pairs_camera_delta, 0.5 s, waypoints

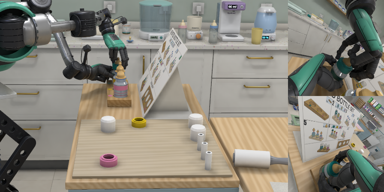R -110 -134 2054, -2 95 32, 60 27 -75, 50, tips 15 14 124, 24 79 125, 6 79 125, -10 43 56, -22 42 51. L -115 -87 2069, 92 33 21, 10 33 -94, 49, tips 15 -15 124, 24 -80 125, 6 -79 125, -10 -43 56, -22 -42 51. Base. Camera 642, 2 -95 -32

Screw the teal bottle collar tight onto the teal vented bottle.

R: position x=+1 y=+0 z=+0 rotation rx=+0.5 ry=-20.2 rz=-6.7 grip=+7 thumb thumb_x=+0 thumb_y=-4 thumb_z=+0 index index_x=+0 index_y=+4 index_z=+0 middle middle_x=+0 middle_y=+3 middle_z=+0 ring ring_x=+0 ring_y=-2 ring_z=+6 little little_x=+1 little_y=-2 little_z=+5 | L: position x=+0 y=+0 z=+0 rotation rx=+0.0 ry=+0.0 rz=+0.0 grip=-15 thumb thumb_x=+2 thumb_y=-27 thumb_z=-6 index index_x=-1 index_y=+14 index_z=-2 middle middle_x=+0 middle_y=+13 middle_z=-3 ring ring_x=+0 ring_y=+1 ring_z=+0 little little_x=+0 little_y=+0 little_z=+0 | base forward=+0 left=+0 turn_left=+0.0
